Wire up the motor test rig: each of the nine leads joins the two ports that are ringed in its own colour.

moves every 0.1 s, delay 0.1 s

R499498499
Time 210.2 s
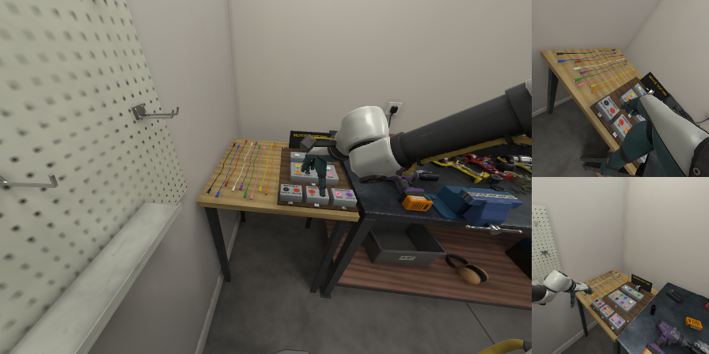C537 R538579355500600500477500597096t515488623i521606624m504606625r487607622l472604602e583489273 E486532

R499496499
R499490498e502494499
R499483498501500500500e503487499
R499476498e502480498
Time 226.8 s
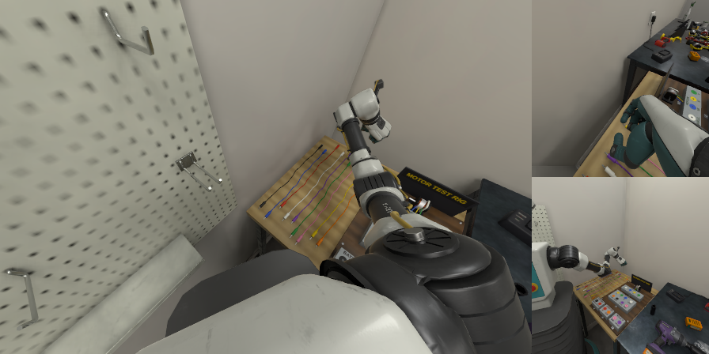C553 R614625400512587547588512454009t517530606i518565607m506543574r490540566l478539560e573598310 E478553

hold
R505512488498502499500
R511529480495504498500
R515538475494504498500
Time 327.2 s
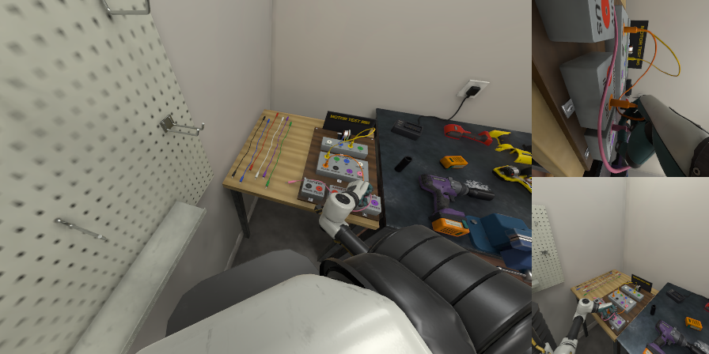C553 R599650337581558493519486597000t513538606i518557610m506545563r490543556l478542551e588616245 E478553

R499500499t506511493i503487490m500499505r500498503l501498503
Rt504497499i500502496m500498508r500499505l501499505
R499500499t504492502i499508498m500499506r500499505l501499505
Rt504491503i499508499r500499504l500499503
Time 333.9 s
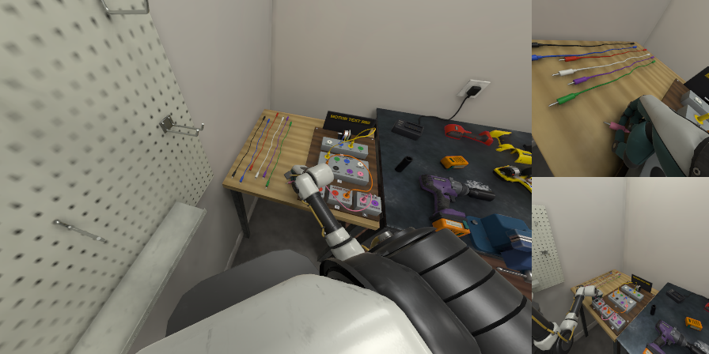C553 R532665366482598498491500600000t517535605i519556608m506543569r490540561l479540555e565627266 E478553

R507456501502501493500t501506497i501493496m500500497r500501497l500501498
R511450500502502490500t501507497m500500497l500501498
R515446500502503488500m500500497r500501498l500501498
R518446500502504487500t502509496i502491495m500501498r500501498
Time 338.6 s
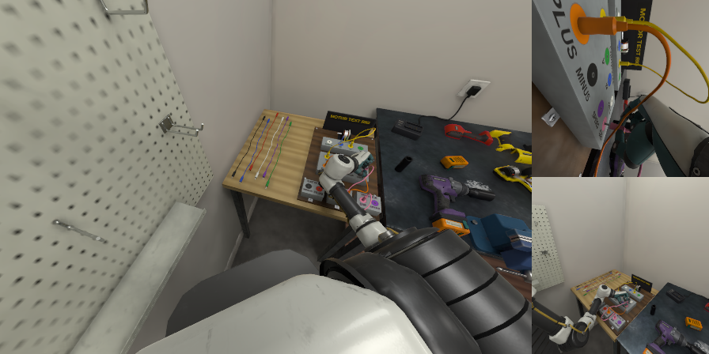C553 R609647368579559482531487594000t517535606i519556608m506545562r490544555l478542550e579619275 E478553

R494499501t502511495i502489494
Rt502513493i502487493
Rt503515492i503486491
Rt503517490i503484489
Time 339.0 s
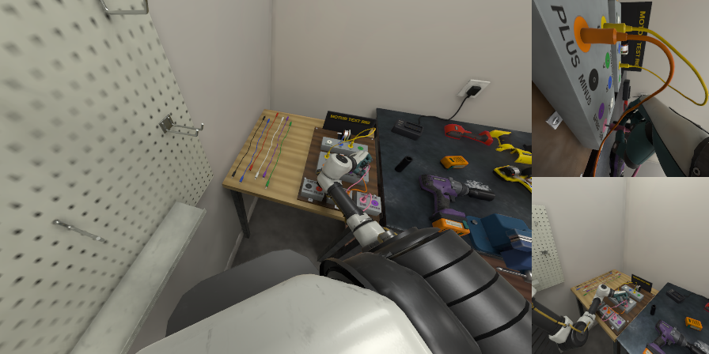C553 R608647369579559482531487594000t517535606i520556608m506545563r490543556l478542551e578619276 E478553

Rt503518489i503482488
hold
hold
R498499500t504523485i505479484
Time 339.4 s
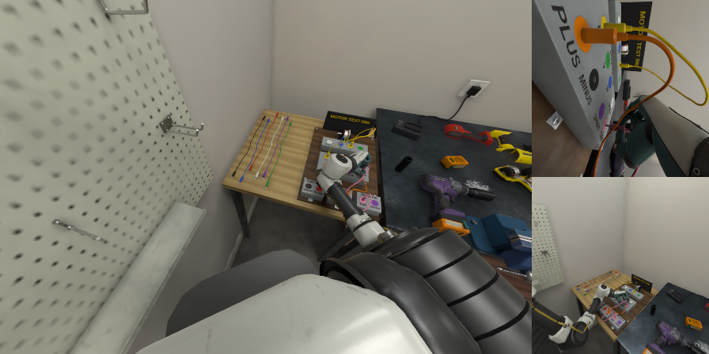C553 R608647368579559482531487594000t516536606i519556608m506545563r490543556l478542551e578619276 E478553

R498500500499502500500t504524484i505478483
R498501500499503500500
R498503500499504500500t505524483i506477482
R498504500499505500500
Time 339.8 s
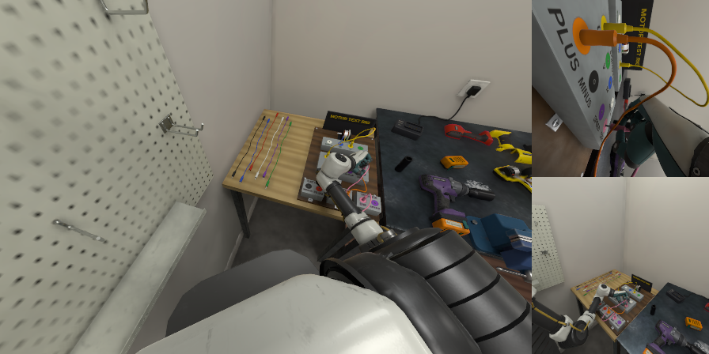C553 R608647369578558479534487593000t516536606i519556608m506545563r490543556l478542551e576620278 E478553

R498505500499506500500
R499506499499506500500
R499505500500504500500
R498505499500503500500
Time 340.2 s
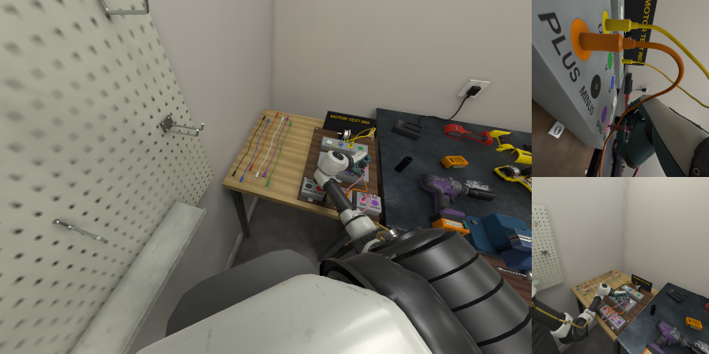C553 R608648369577558473541488590000t515536606i519556608m506545563r490543556l478542551e573620281 E478553

hold
hold
hold
hold
hold
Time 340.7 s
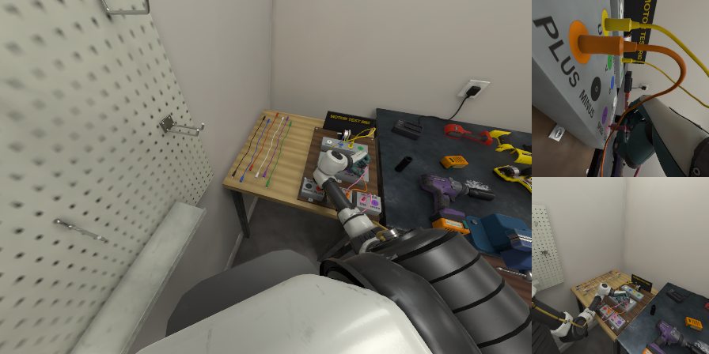C553 R608648369577558472542487590000t515537606i519556608m506545563r490543556l478542551e572620282 E478553

hold
R498505499500498500500
R498507499501495500500
R498508498501491500500t507524483
R498510497501488500500
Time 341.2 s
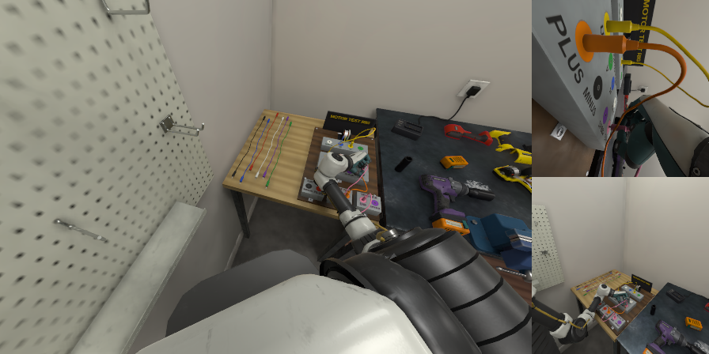C553 R608649369579558478536485592000t514537606i519556608m506545563r490543556l478542551e574621279 E478553

R498509497501486500500t507524483i506476481
R499509498500487500500
R499506498499491500500
hold
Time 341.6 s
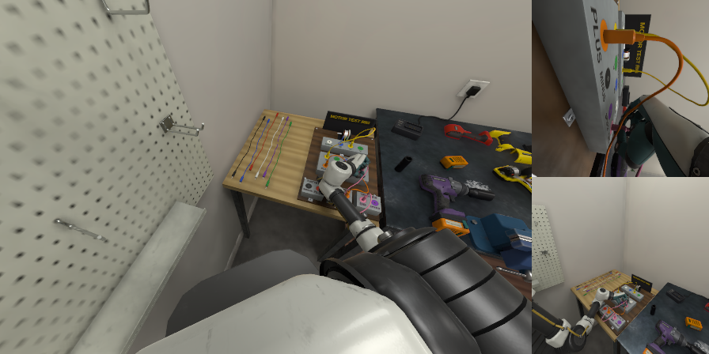C553 R607650369582557493520484597000t514537606i518556608m506545563r490543556l478542551e580619272 E478553

R499504498499498501500
hold
hold
hold
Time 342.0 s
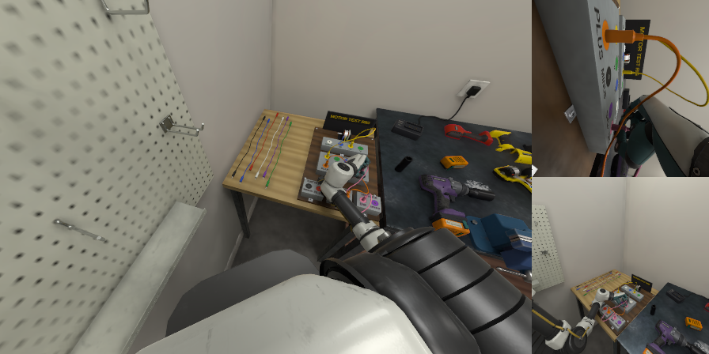C553 R608650369581558494518484597000t514537606i518556608m506545563r490543556l478542551e581619271 E478553

hold
R499502499t506522486i505478484m500500501r500499500
R499499498t505511495i503489492m500499505r500500503l501498503
Rt504498500i500503498m500499508r500496506l501498506
Rt503493500i499508499m500499508r500498505l501498507
R498499499500500499500t503491501i499509500m500500503r500499503
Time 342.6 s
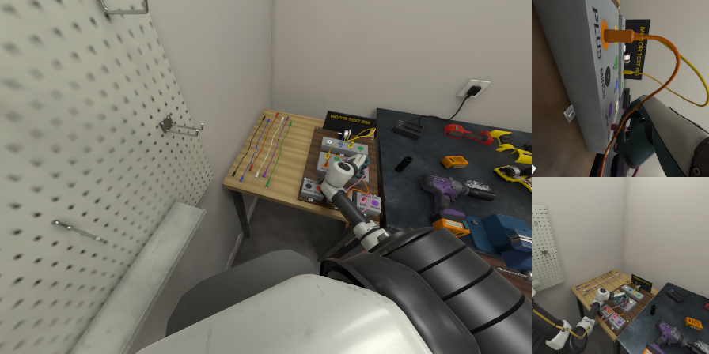C553 R607650369581558494518485597002t517535606i518560607m506544570r490540561l479540556e582619270 E478553

Ri499507501m500500502r500500503l500499503
R499498500t500498501i500502501m500500502r500500504
Rm500500503r500500504
Rr500500505
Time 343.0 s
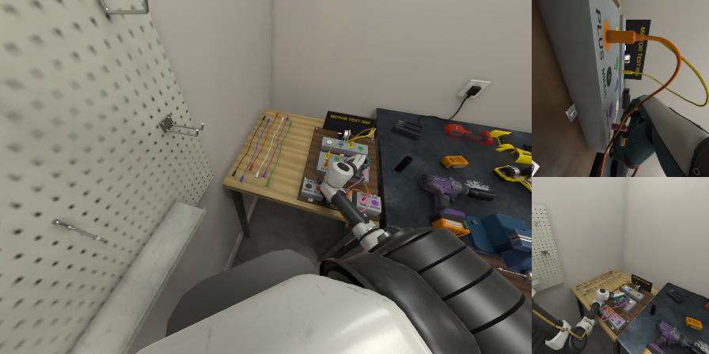C553 R607650369581558494518485597011t518528607i518566608m506544572r490540565l478539559e581619270 E478553

Ri500499500
R498497500m500500501r499500503
R493486501500499501500t500500499m500500501
R486473501499499501500
